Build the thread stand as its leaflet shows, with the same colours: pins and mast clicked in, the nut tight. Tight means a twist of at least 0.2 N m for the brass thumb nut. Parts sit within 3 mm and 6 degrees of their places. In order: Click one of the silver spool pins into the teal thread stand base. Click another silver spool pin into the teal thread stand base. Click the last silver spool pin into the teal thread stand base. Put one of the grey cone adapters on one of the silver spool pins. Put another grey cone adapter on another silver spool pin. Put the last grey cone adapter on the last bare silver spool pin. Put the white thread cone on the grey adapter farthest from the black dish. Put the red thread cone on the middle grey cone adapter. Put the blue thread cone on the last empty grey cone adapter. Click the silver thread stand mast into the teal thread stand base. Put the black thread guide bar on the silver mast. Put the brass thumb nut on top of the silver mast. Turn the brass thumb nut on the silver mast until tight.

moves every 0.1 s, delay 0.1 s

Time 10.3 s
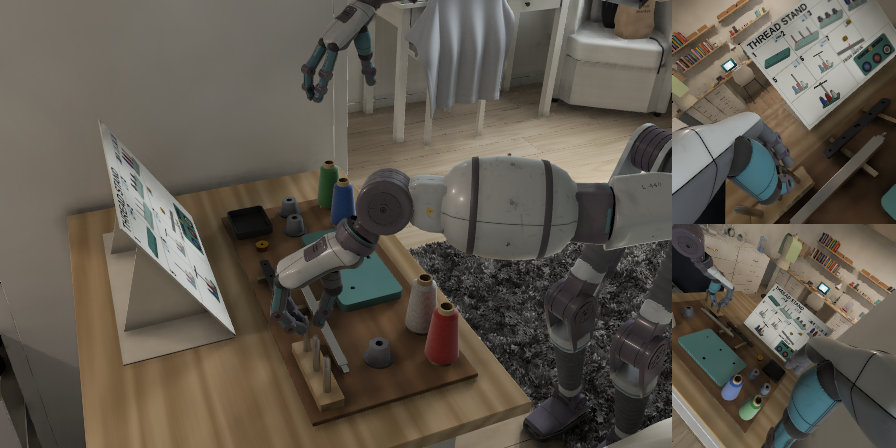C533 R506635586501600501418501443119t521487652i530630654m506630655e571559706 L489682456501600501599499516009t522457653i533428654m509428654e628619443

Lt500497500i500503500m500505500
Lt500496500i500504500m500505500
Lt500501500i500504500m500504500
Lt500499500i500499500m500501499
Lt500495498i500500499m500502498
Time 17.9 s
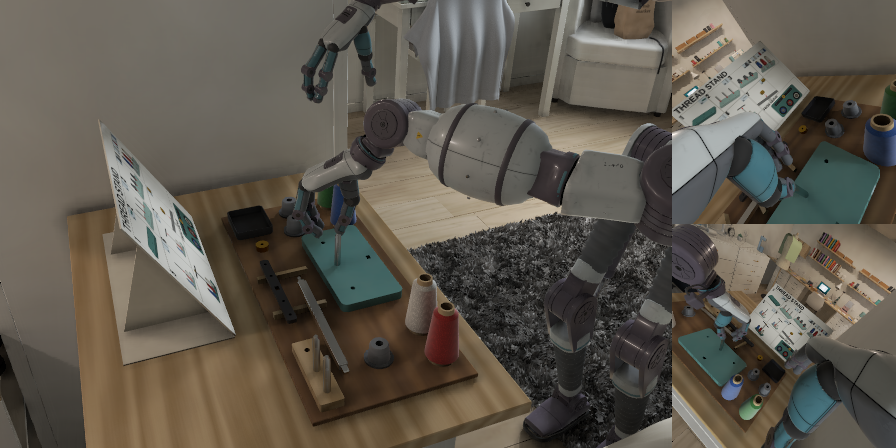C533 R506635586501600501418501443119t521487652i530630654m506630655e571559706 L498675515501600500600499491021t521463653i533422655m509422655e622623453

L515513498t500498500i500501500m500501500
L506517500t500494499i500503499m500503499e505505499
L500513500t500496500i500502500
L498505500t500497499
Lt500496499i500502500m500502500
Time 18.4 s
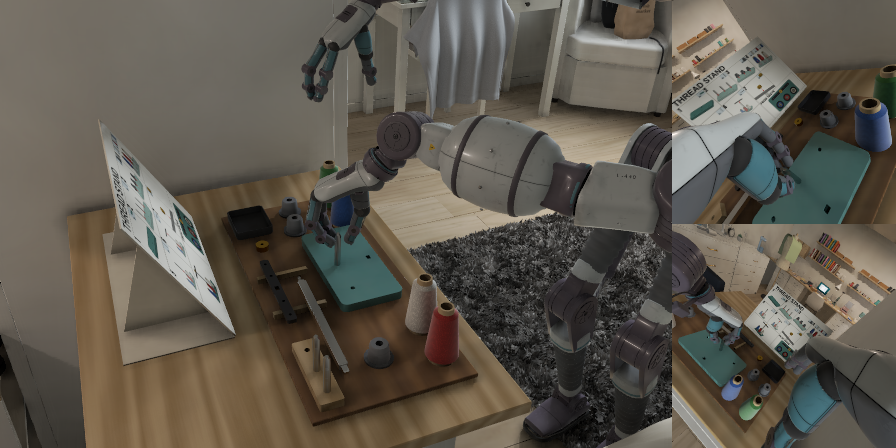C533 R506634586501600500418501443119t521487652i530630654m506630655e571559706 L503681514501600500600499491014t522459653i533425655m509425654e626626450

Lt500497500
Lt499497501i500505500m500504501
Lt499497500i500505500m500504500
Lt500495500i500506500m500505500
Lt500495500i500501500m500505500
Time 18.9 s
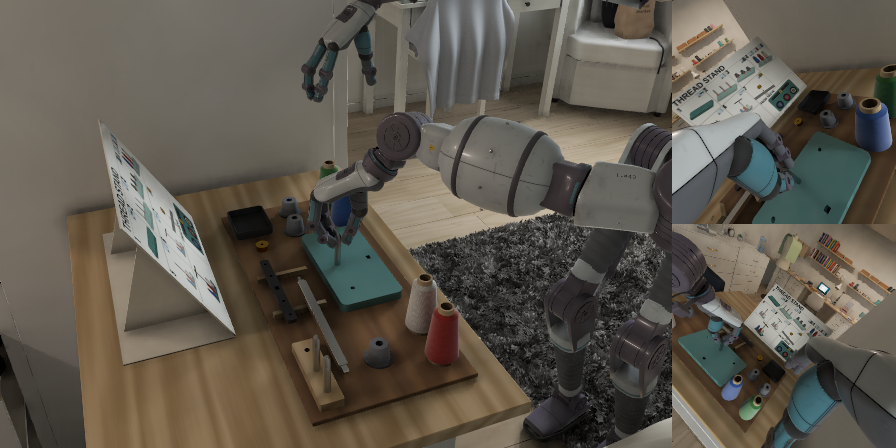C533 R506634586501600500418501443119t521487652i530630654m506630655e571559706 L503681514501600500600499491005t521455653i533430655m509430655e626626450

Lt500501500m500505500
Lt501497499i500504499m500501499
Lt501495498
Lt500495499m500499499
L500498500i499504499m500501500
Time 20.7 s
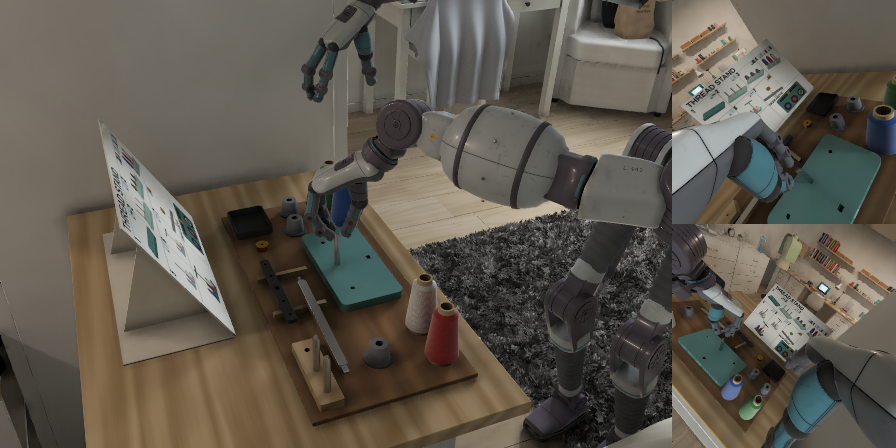C533 R506635586501600500418501443119t521487652i530630654m506630655e571559706 L502674508501600500600499494010t521457653i534427655m509427654e626623448

L493499449500493500500i500494500m500494500e509492486
L494498449500493500500
L494498448500493500500
L493499449500493500500
L493499449500494500500
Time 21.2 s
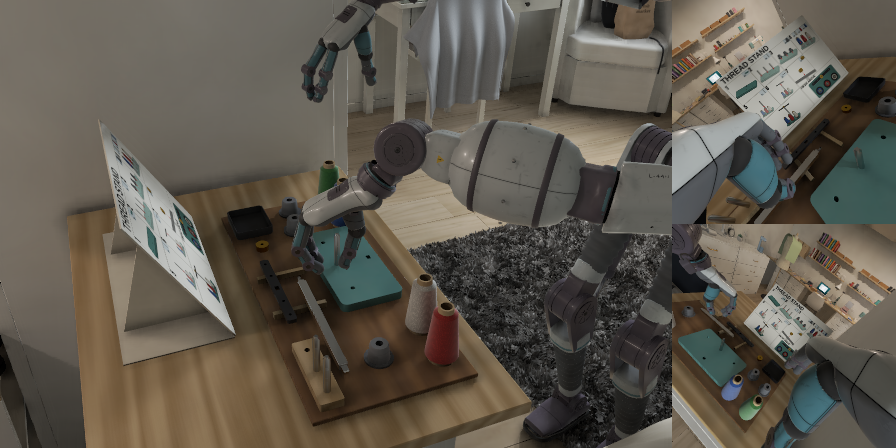C533 R506635586501600500418501443119t521487652i530630654m506630655e571559706 L498673481501600501600499506024t521464653i534420655m509420654e631619441

L493498449500494500500e505491492
L493498449499493500500e503490493
L493498450499493501500e502492494
L494500452499494500500
L496499461499495500500
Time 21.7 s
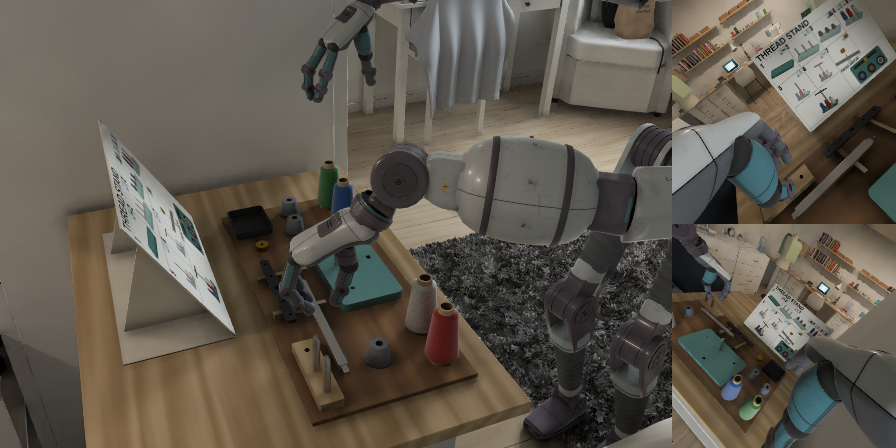C533 R506635586501600501418501443119t521487652i530630654m506630655e571559706 L495672454501600501598498518024t521464653i534420655m509420654e633615438

L496498474500496501500
L498500487
hold
L500500500499500500500
hold
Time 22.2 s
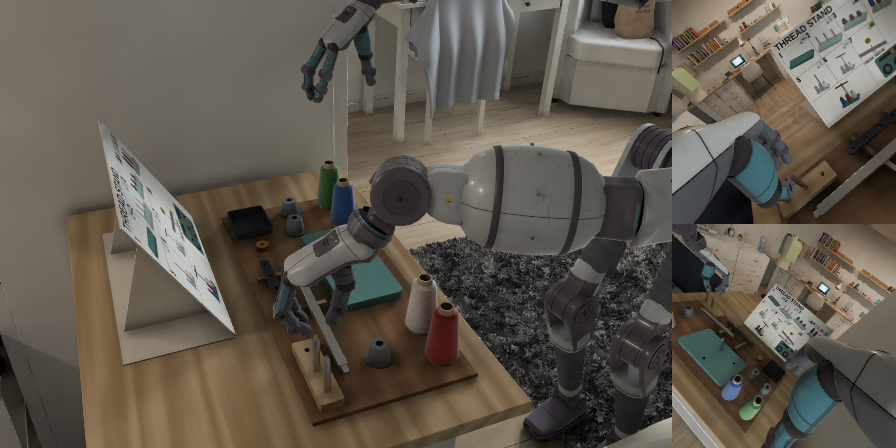C533 R506635586501600501418501443119t521487652i530630654m506630655e571559706 L493672444501600501598499522024t521464653i534420655m509420654e632614437

hold
L501505500t500498500i500502500m500502500
L501511500t500495500i500505500m500505500
L501518500t500496499i500502499m500502499
L500519500t500499500i500501500m500501500
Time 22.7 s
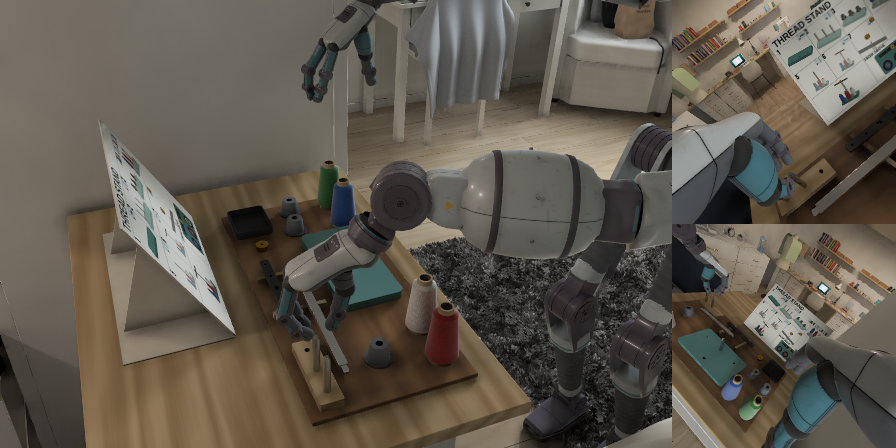C533 R506635586501600501418501443119t521487652i530630654m506630655e571559706 L494675444501600500598499522018t521461653i534423655m509423655e633615437

L500518500i500501500
L500514500t500497500i500503500m500502500
L500508500t500499500i500501500m500501500
Lt500499500m500501500
hold
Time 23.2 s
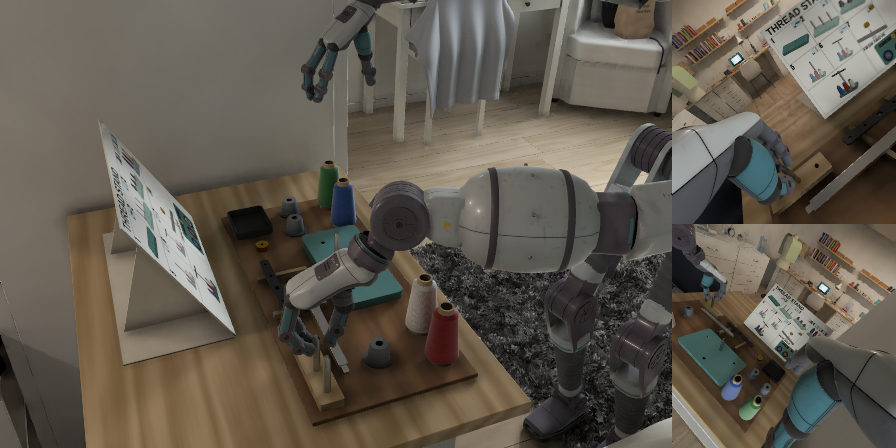C533 R506635586501600501418501443119t521487652i530630654m506630655e571559706 L494682444501600500598499522014t521459653i534425654m509424654e633619439

Li500501500m500501500
Lt500496500i500505500m500505500
hold
Lt500496500i500505500m500505500
Lt500496500i500505500m500505500
Lt500496500i500505500m500505500
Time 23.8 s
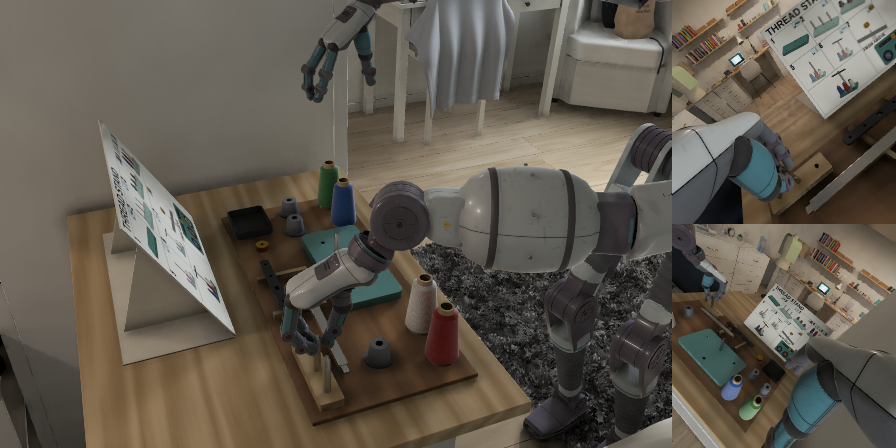C533 R506635586501600501418501443119t521487652i530630654m506630655e571559706 L494682444501600500598499522006t522456653i534430655m509429654e633619439

Lt500501500i500503500m500501500
Lt500497499i499501499m500501499
Lt500494498i499501499
Lt501492498i499502499m500503499
Lt501494498
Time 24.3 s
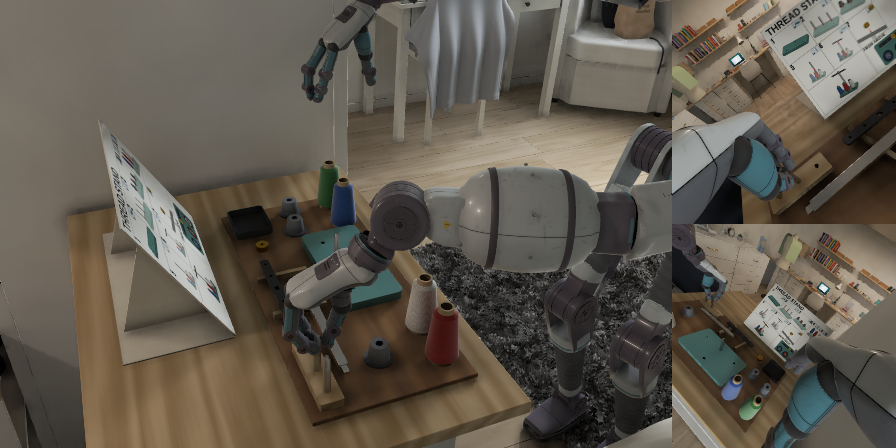C533 R506635586501600501418501443119t521487652i530630654m506630655e571559706 L494682444501600500598499522002t521455653i534432655m509431655e633619439

L500498500i500504499
L500490501t500495499e500493496
L501480502e500489494
L503469507500502500500e502487492
L506467517500504500500e504488492
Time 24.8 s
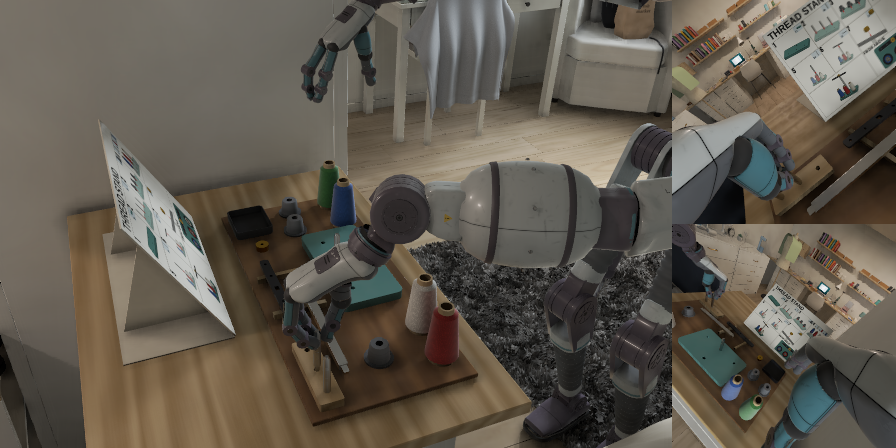C533 R506635586501600500418501443119t521487652i530630654m506630655e571559706 L494678445501600500598499522001t522454653i534433655m510432655e633616438

L510478533500505500500e505495493
L514491547500505500500
L517500554500505499500
L517498554500506499500
L517499555501506499500
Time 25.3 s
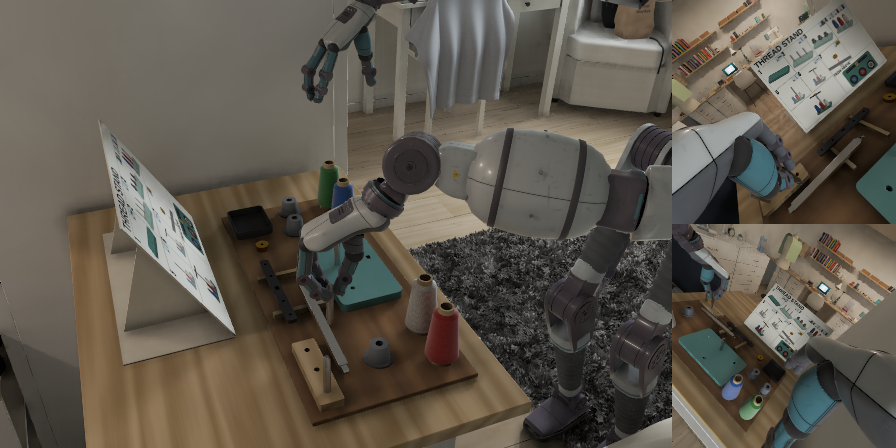C533 R506635586501600500418501443119t521487652i530630654m506630655e571559706 L500668463500600499599500514001t522454653i534433655m510432655e636616435

L518502555501506500500e500507504
L517504552500506500500e499506505
L515507547500506500500e497508507
L510515534501504499500e498511507
L505517519501503499500
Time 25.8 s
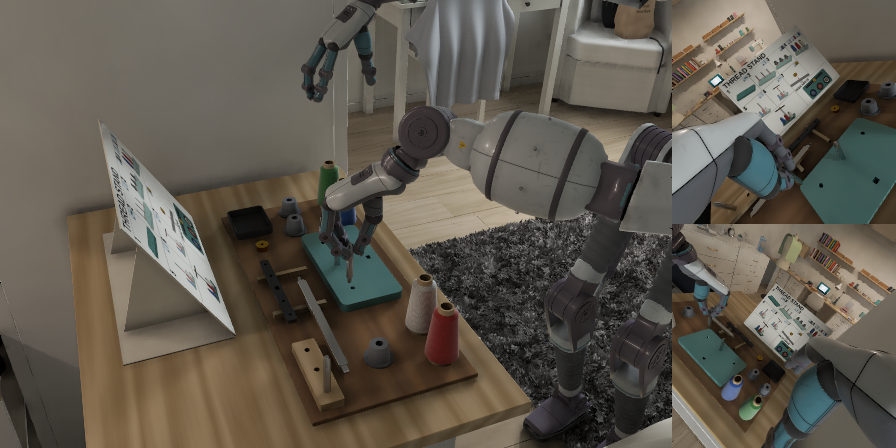C533 R506634586501600500418501443119t521487652i530630654m506630655e571559706 L508670491500600499600500503001t522454653i534433655m510432655e636620437

L502511507
hold
hold
hold
hold
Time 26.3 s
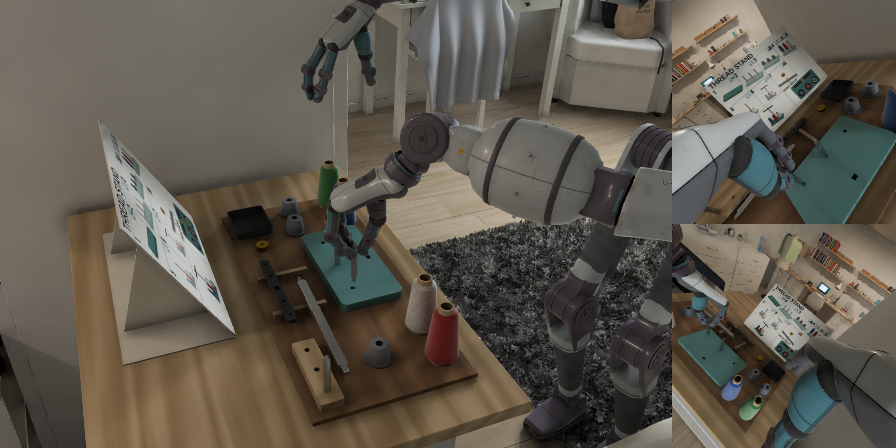C533 R506635586501600501418501443119t521487652i530630654m506630655e571559706 L510674496501600500600499501001t522454653i534433655m510432655e636623439

hold
L498505499
L497510499
L498511500
L499508500t501495498i499502499m499504498
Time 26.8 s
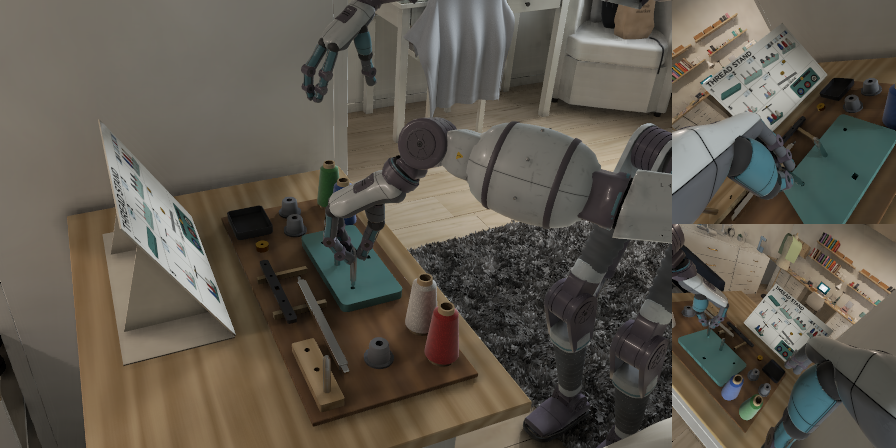C533 R506635586501600501418501443119t521487652i530630654m506630655e571559706 L509677496501600500600499500001t522454653i534433655m510432655e636624440

L500506500
L500505501
L500506501
L500507500
L500506500
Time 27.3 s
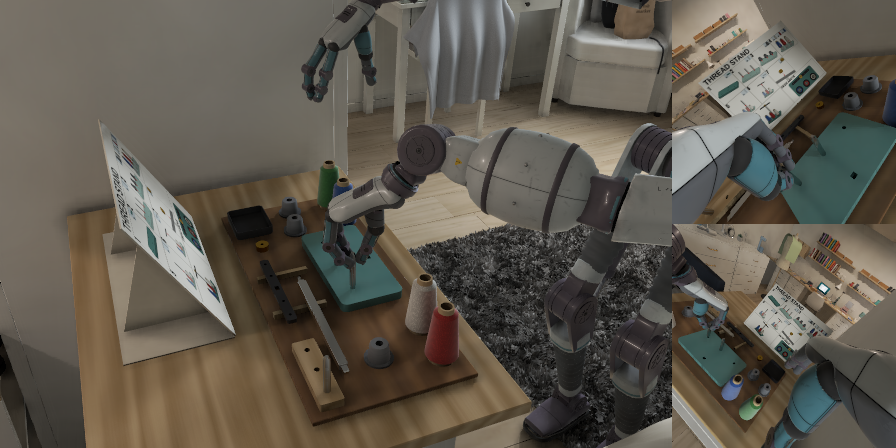C533 R506634586501600500418501443119t521487652i530630654m506630655e571559706 L509680496501600500600499501000t522453653i534433654m509433654e636625441

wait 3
Lt500496499i499501499m500501499
Lt499500500i500498500m500498500
Lt499504500i500494500m500494500
Lt499505501i500493501m500493501
Lt500505501i500494501m500494501
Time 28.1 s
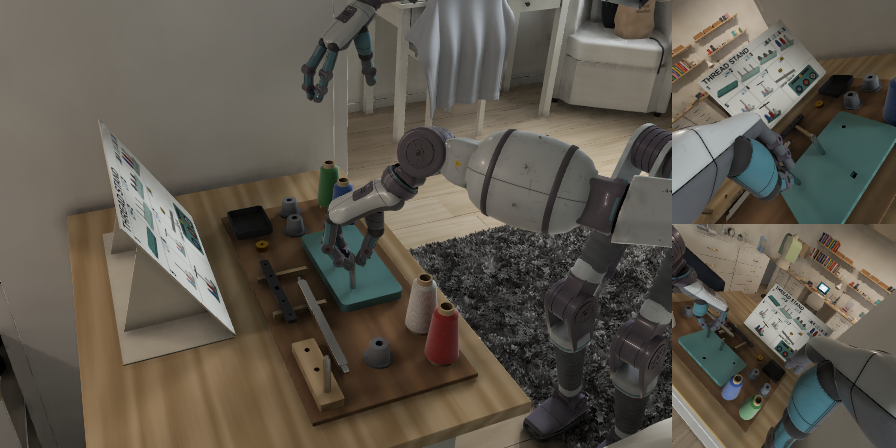C533 R506635586501600501418501443119t521487652i530630654m506630655e571559706 L509681496501600500600499501004t522454653i534431654m509430654e636626441

Li500497500
Lt500501500m500499500
Lm500501500
hold
hold
L500491500t500503500i500498500m500497500
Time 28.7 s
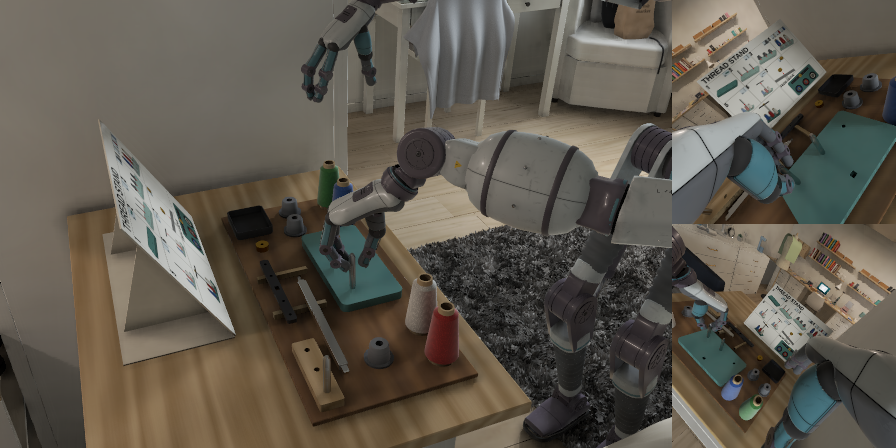C533 R506635586501600500418501443119t521487652i530630654m506630655e571559706 L509681496501600500600499501013t521459653i534425654m509425655e636626441

L499481500
L494477500i500498500
L488482500e489487502
L485493500
L487503501
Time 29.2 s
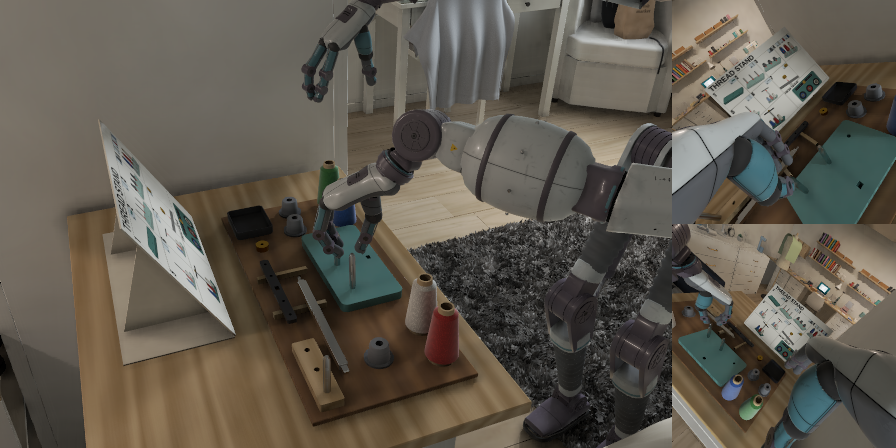C533 R506634586501600500418501443119t521487652i530630654m506630655e571559706 L506672496501600500600499501019t521461653i534423654m509422655e634622441

L493511500
L499510499
L503511499
L503514500
L502513499t500504501
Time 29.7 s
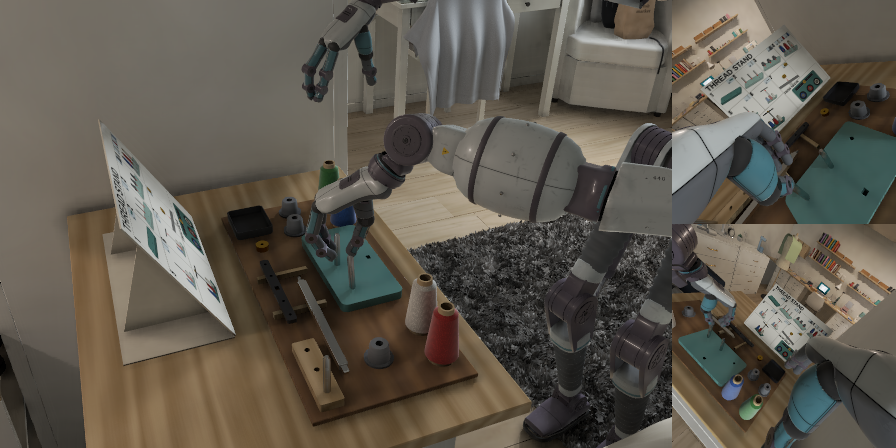C533 R507634586501600500418501443119t521487652i530630654m506630655e571559706 L504675496501600500600499500016t521459652i534422654m509422655e631622443

Lt500505501
hold
Lt501506502
L501508499t501506502
L502502499t501507502
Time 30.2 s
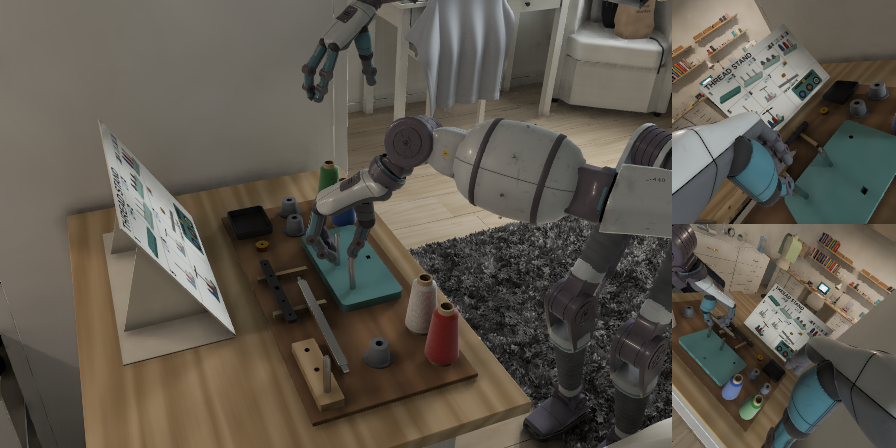C533 R507635586501600501418501443119t521487652i530630654m506630655e571559706 L504676496501600500600499500017t521459652i534422654m509422655e632623443

L504497499
L511499499t501505501
L518505500t500499500i500501500m500502500
L515513500t500496499i500501500m500501499
L506516500t500491498i500502500m500502499e505505499
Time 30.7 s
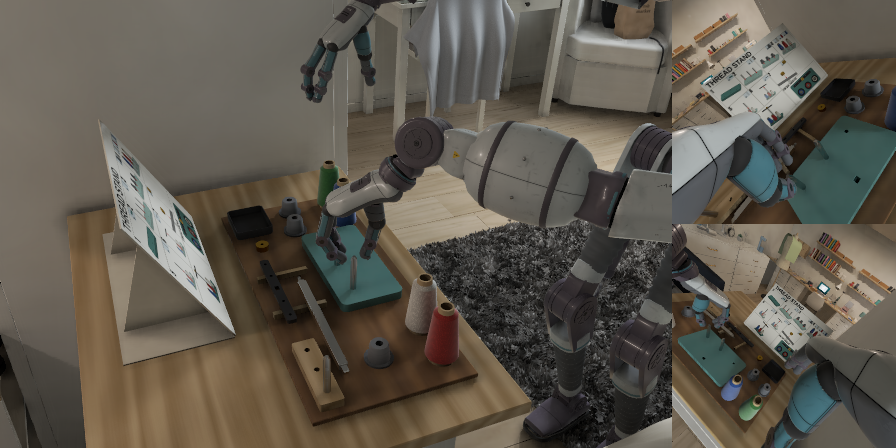C533 R506635586501600500418501443119t521487652i530630654m506630655e571559706 L509677496501600500600499501021t522465654i534423654m509423655e635624440

L500512499t500496499i500501500m500502500
L499506500t500499500m501500500
Lt500497499i500502499m500501499
Lt499501500i500501500m500501500
L501500500t499498501i500504501m500504501
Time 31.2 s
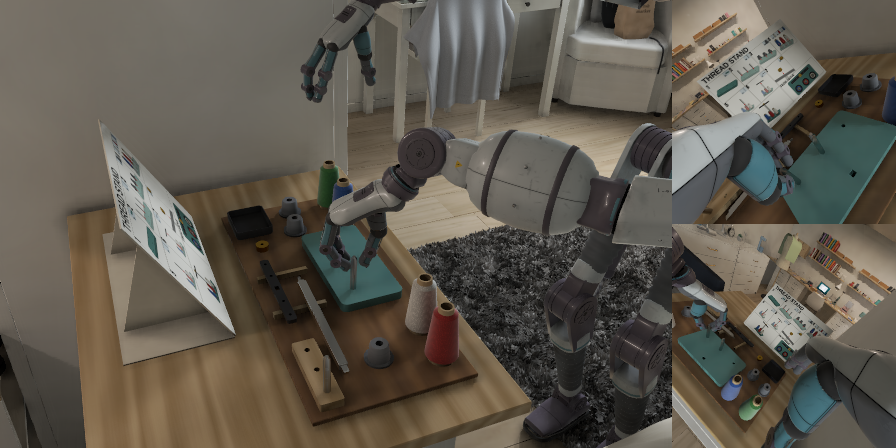C533 R506635586501600500418501443119t521487652i530630654m506630655e571559706 L510681496501600500600499501013t522458652i534425654m509425654e637626440

Lt500498501i500503501
Lt500496500i500505500m500505500
Lt500495500i500507500m500506500
Lt500495500i500506500m500506500
Lt500500499m500501500
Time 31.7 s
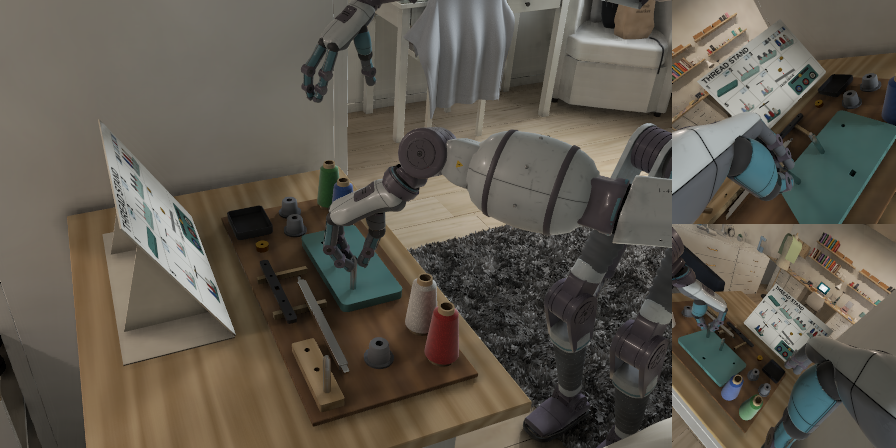C533 R506635586501600500418501443119t521487652i530630654m506630655e571559706 L510681496501600500600499501003t521455654i534432655m509431655e637626440

Lt500497498i499502498m500502498
hold
L500499500t500496499i499502499
L500497500
L500497500
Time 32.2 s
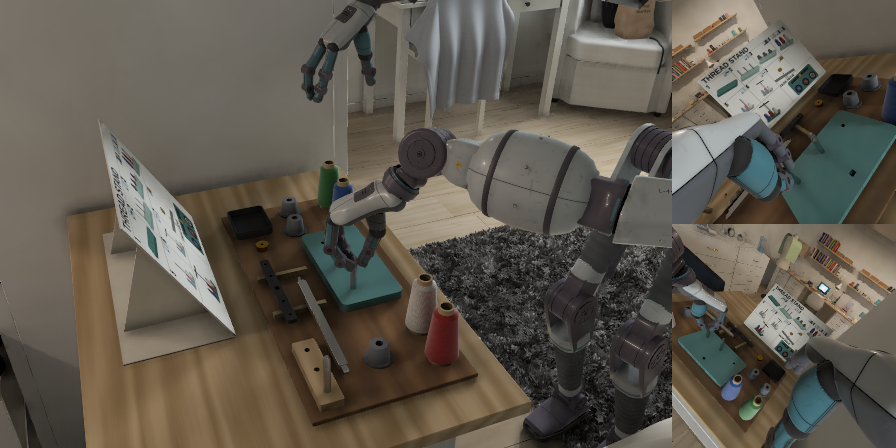C533 R506635586501600500418501443119t521487652i530630654m506630655e571559706 L510681496501600500600499501002t521455653i534433655m509432654e637626440

hold
Lt500496499
Lt500495499m499503499
L500497500
L500492500t500498499i500500499m500500499
L500486499t500503500i500494500m500495500
L500484495t500507500i501489501m500491500
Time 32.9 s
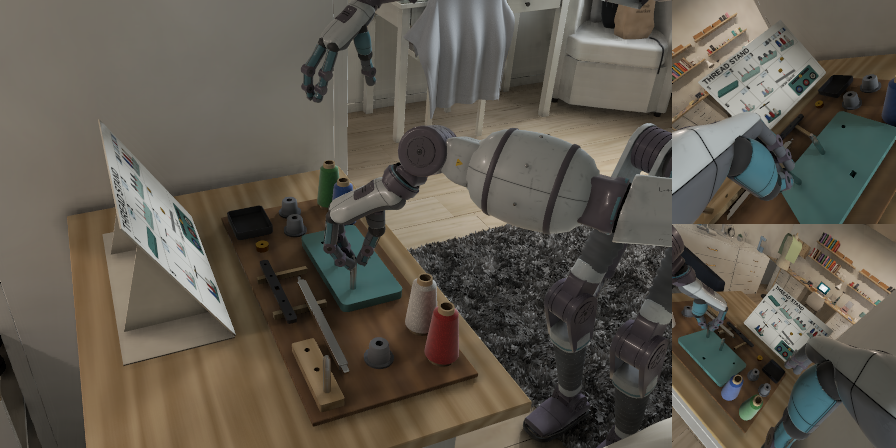C533 R506635586501600500418501443119t521487652i530630654m506630655e571559706 L510679496501600500600499501001t521454653i534433655m509432654e636625440

L499487489500499500500t500502500i500497500m500497500
L495492474500497500500t500503500i500498499m500497500
L492496459500495500500t500505500i500496499m500496500
L490498449500493500500t500506500i500493500m500494500e506491490
L490499447500493500500e505490491
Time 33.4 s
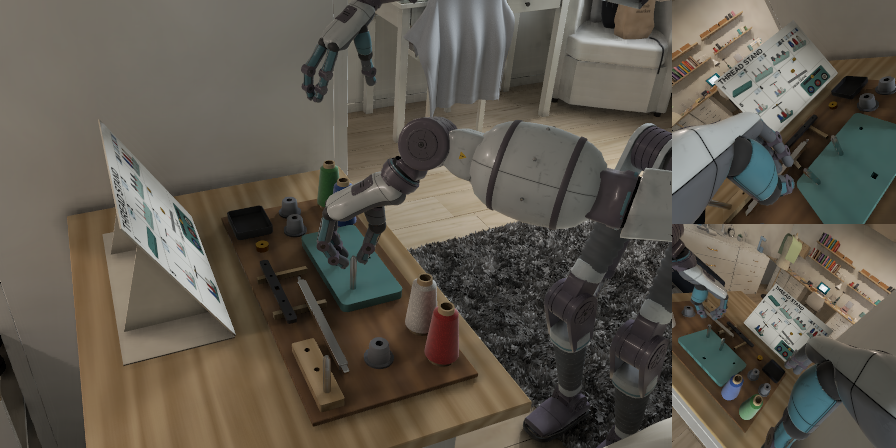C533 R506635586501600500418501443119t521487652i530630654m506630655e571559706 L508673485501600500600499505015t521460653i534425654m509424654e638622437

L490498446500493500500e503491493
L490498447500494500500e502492495
L490498447500494500500e500492495
L489498447500493500500e499492496
L490499447499493500500e497493498
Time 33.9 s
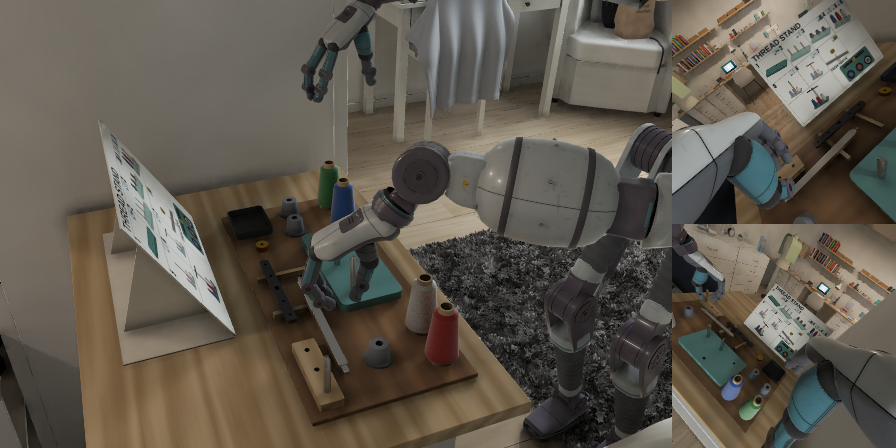C533 R506635586501600500418501443119t521487652i530630654m506630655e571559706 L502672457501600501599499516023t521464653i534420654m509420654e639617433

L490498450499493501500e496492500
L492498460499495501500e496493500
L495499472499497500500
L498500486499498500500
hold
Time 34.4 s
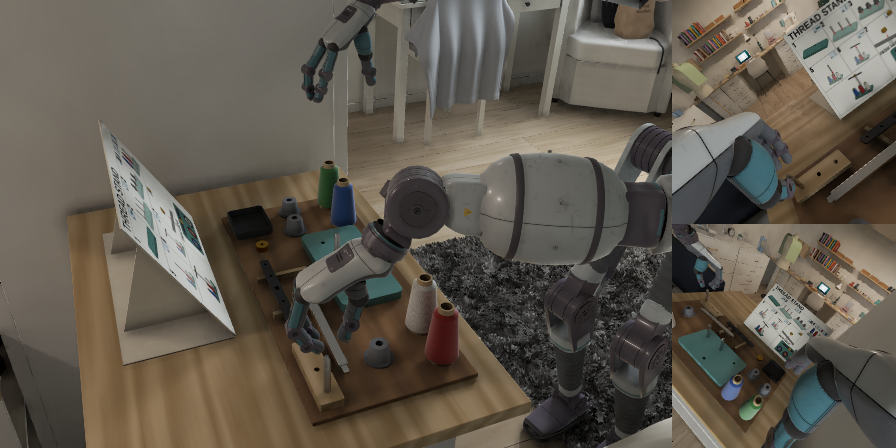C533 R506635586501600501418501443119t521487652i530630654m506630655e571559706 L498672434502600501596498526023t521464653i534420654m509420654e637613433

hold
L500501501
hold
hold
L500506500t500498500i500503500m500503500
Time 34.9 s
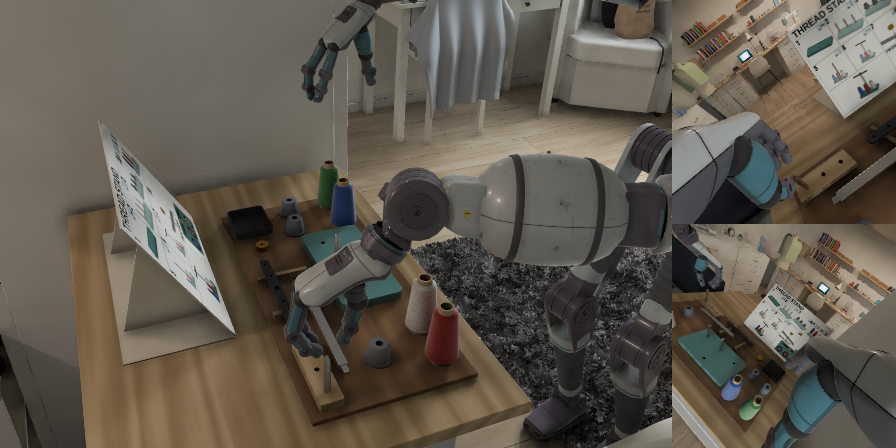C533 R506635586501600500418501443119t521487652i530630654m506630655e571559706 L498672433501600500596499527023t521464653i534420654m509420654e637613433

L500512500t500496500i500504500m500504500
L500518500i500505500m500504500
L500519500t500499500i500501500m500501500
L500518501t500497499i500502499m500502499
L500514501t500499500i500501500m500501500
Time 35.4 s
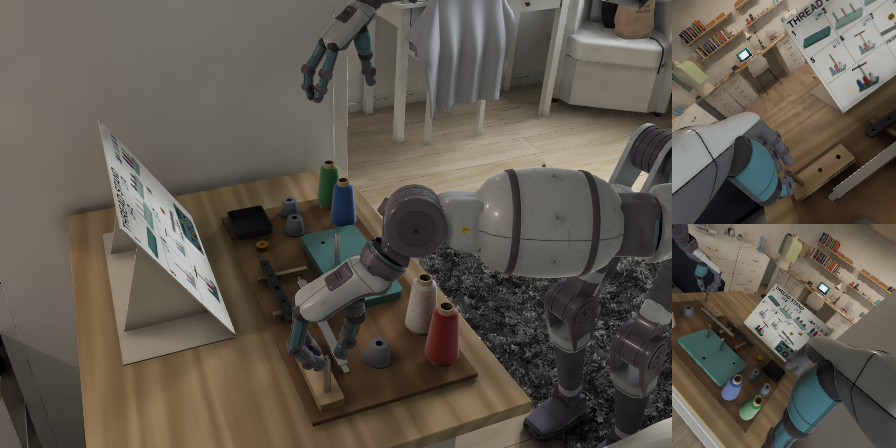C533 R506635586501600501418501443119t521487652i530630654m506630655e571559706 L498679433501600500596499527016t521460653i534424654m509424654e637616435

L500507500
Lt500498500i499501500m500501500
Lt500501500i500500501m500500501
Lt500501500i500501500m500501500
Lt500497499i500502499m500502499
Lt500499501i500504500m500503500
Lt500498501i500504500m500504500
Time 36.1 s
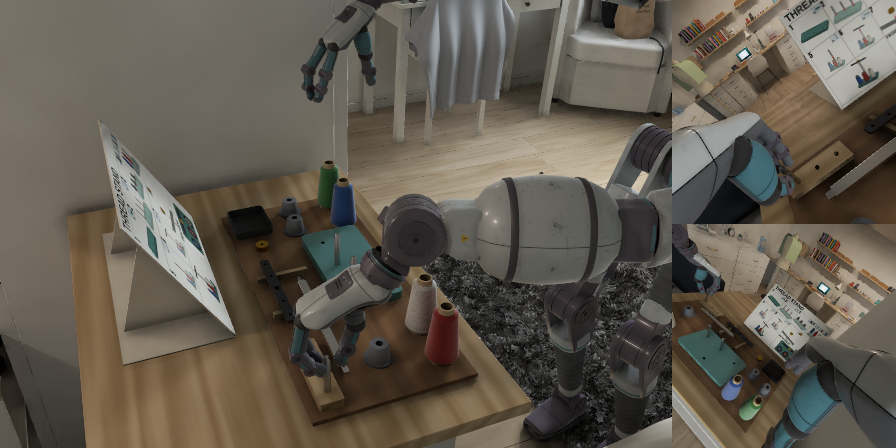C533 R506635586501600501418501443119t521487652i530630654m506630655e571559706 L498682433501600500596499527012t522459652i533426654m509426654e637618436

Lt500498501i500504500m500504500
Lt500496500i500505500m500505500
Lt500495500i500504500m500504500
Lt499500500i500505500m500501500
Lt500496499i500501499
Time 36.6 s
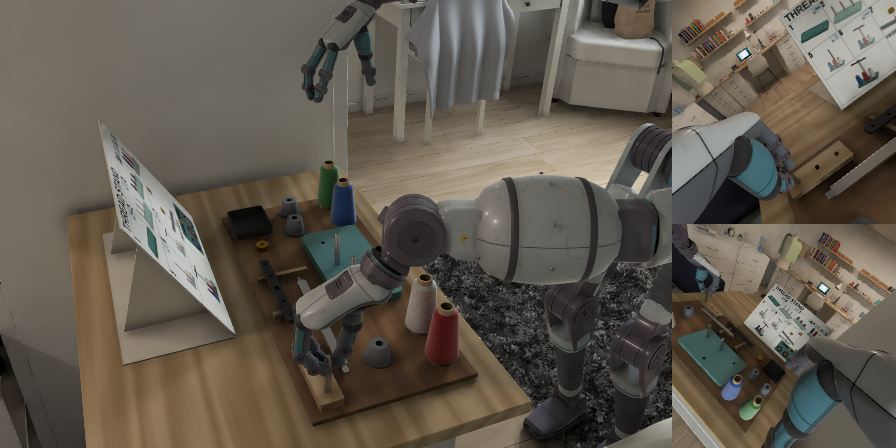C533 R506635586501600500418501443119t521487652i530630654m506630655e571559706 L498682433501600500596499527003t522455654i534432655m509432655e637618436

Lt500494498m500502499
Lt501495498m500502499
Lt500496499i499502500m500503499
hold
L500500500
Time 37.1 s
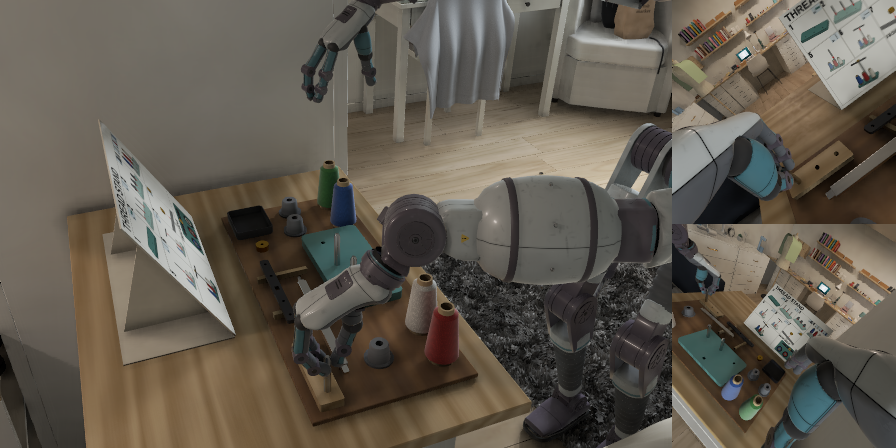C533 R506635586501600501418501443119t521487652i530630654m506630655e571559706 L498682433501600500596499527002t522454653i534432655m509432655e637618436

Lt500495499
L500499500
L500492500
L500482501
L500470504500501500500
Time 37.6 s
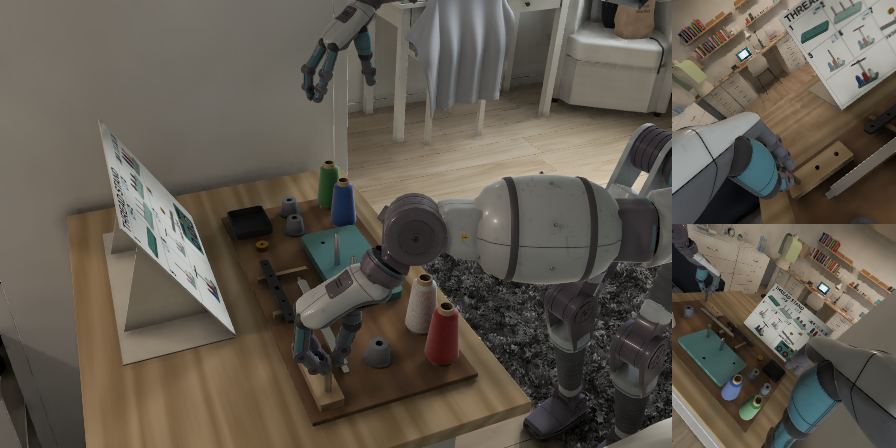C533 R506635586501600501418501443119t521487652i530630654m506630655e571559706 L498681433501600500596499527001t522454653i533433655m509432655e637617435

L500463509500503500500e501483492
L500456515500505500500e500480491
L500454521500505500500m500503499e498480493
L500461531501506500500m500504498
L499469540501506499500t500495498
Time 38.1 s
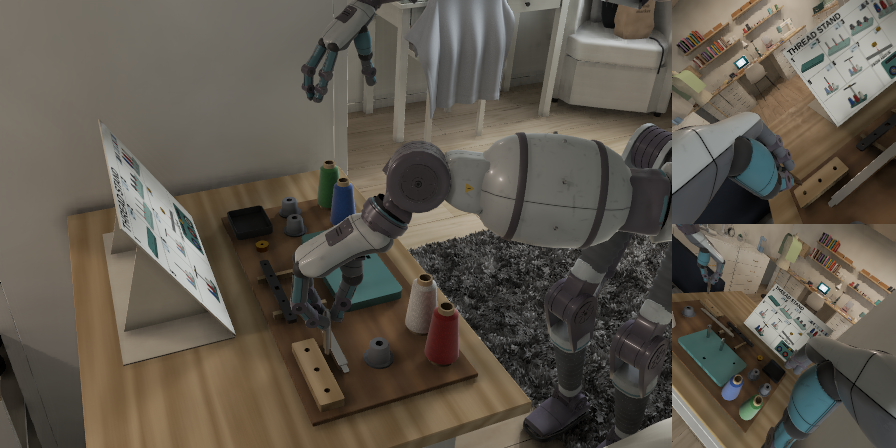C533 R506635586501600500418501443119t521487652i530630654m506630655e571559706 L498661439500600499598500522001t522454653i533433655m509432655e637609432

L499484548500506499500
L498492552500506500500i500503499
L499499554501506500500e489502509
L499500553501505499500
L499500553500505499500
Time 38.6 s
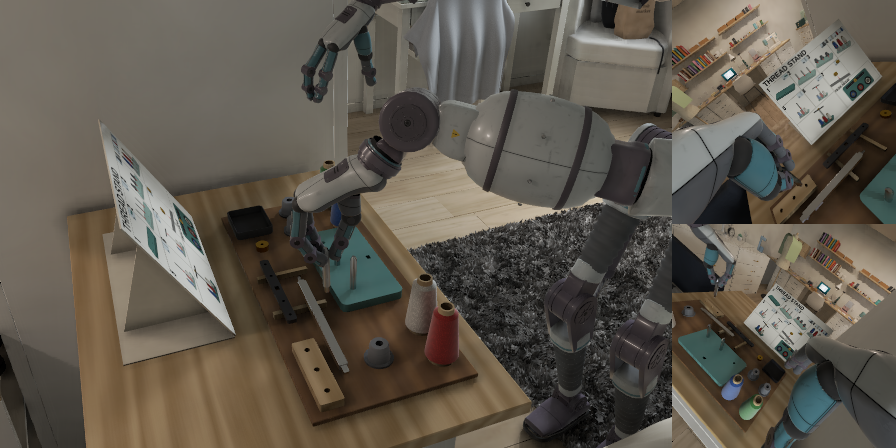C533 R506635586501600501418501443119t521487652i530630654m506630655e571559706 L497652464500600500599500511001t522454653i534433655m509432654e633608434

L499500555500506500500
L499500553500506500500
L499500553501505500500e484502515
L499500553501505500500e483500516
L499500554500505500500
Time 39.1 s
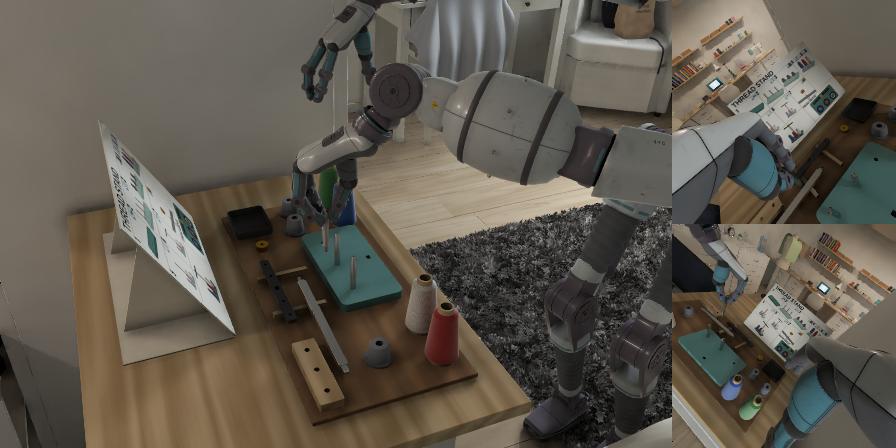C533 R506635586501600501418501443119t521487652i530630654m506630655e571559706 L497652492501600500600499501001t522454653i534434655m509432654e625610442

L499503554500506500500
L499508552501506500500
L499517548501506500500
L499526543500506500500e488512521
L499536535500506500500e492515518
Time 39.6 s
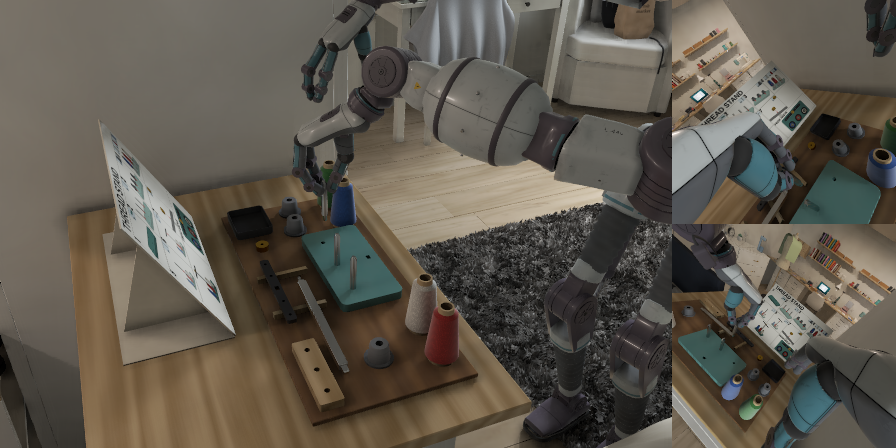C533 R506635586501600501418501443119t521487652i530630654m506630655e571559706 L496656520501600500600499491001t522454653i534434655m509432654e617613453

L499540526500506500500e497518516
L500536517500504500500e500517512
L500525510500503501500
L500514504
hold
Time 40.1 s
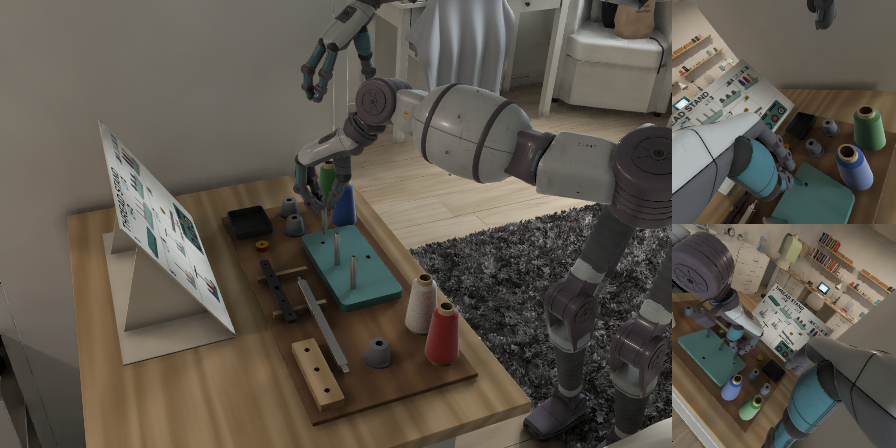C533 R506635586501600501418501443119t521487652i530630654m506630655e571559706 L496673533501600499598499482001t522454653i534434655m509432654e614621461

hold
hold
hold
L498505501
L497509502
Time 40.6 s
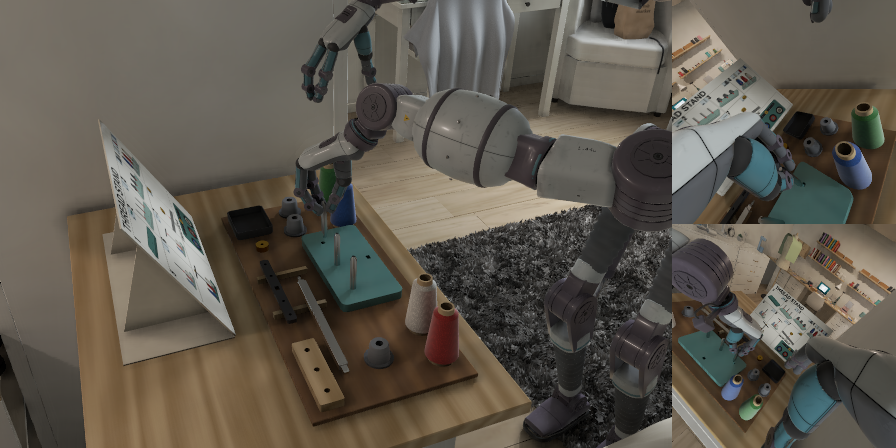C533 R506635586501600500418501443119t521487652i530630654m506630655e571559706 L496675533501600500598499482001t522454653i534434655m509432654e615622461

L498510502
L499508500
L501506499
L502505499
L501506499
